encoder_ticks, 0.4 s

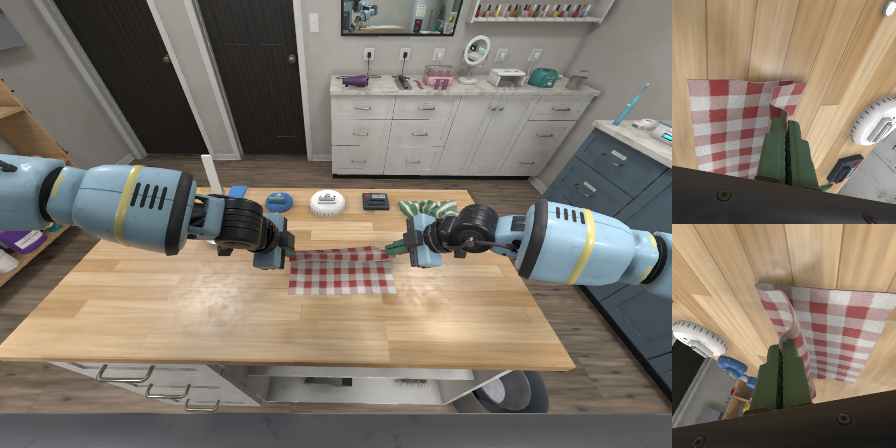R joints 97 50 -99 105 -100 33 138, 529 -139 924, 35 57 -74, -90 0 -43, 2. L joints 121 33 -124 112 61 -46 1, 515 116 935, 43 -21 -88, 90 0 44, 2. Torso joints 472. Base. Head 0 45. Camera 150 0 1395, 71 0 -71, 0 -100 0
3147,2619,924,3242,910,2427,3617,2,3423,2425,643,3320,2743,1521,2054,2,472,0,0,2048,2049,2560

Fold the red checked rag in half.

3093,2648,929,3304,703,2384,3735,1,3376,2444,645,3385,2555,1473,2175,0,472,0,0,2048,2048,2560
